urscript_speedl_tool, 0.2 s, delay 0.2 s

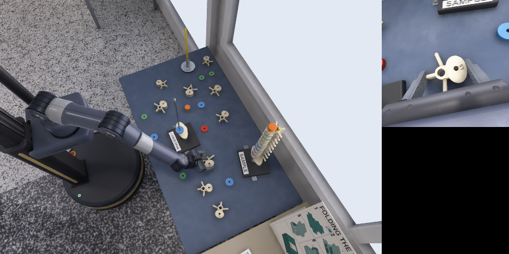R 47 1267 397, 61 74 27, 41 0 -91, 80. Base. Camera 1287, -3 91 42, 100 3 0

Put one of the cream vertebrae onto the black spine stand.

speedl(in_tool([0.033, 0.002, -0.037, 0.00, 0.00, 0.00]), a=5)
rq_move(93)
set_base([0.000, 0.000, 0.00])
